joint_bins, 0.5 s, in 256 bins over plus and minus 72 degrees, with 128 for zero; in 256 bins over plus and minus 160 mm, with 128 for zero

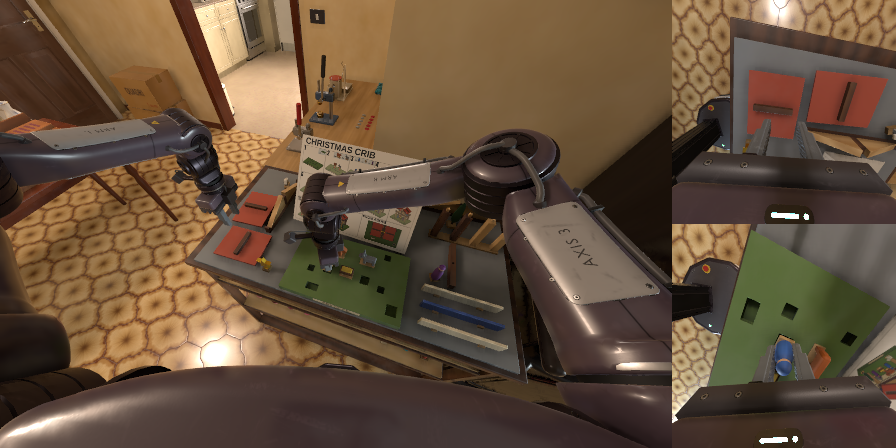R joints 94 -2 -116 82 -64 7 70, 444 57 77, 0 -1 -100, 97 26 0, 23. L joints 106 49 -125 79 -69 15 21, 544 361 143, 0 -1 -100, 99 -17 0, 36. Torso joints 830. Base. Head 4 52. Camera 132 9 674, 61 4 -79, 7 -100 0

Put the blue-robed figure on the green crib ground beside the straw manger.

128 129 128 129 128 128 128 1 128 128 128 128 128 128 128 84 128 128 128 128 128 128
